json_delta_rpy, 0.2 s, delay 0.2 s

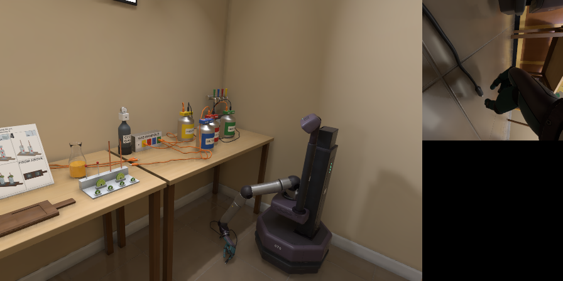R 290 426 45, -16 69 -70, -98 -20 3, 14, tips 15 26 125, 15 67 125, 6 44 74, -10 40 66, -22 39 60. Base. Camera -485 1684 1390, 59 -74 -30, -77 -64 7

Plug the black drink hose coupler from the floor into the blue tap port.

{"arm": {"position": {"x": -0.5, "y": 0.1, "z": -9.3}}}
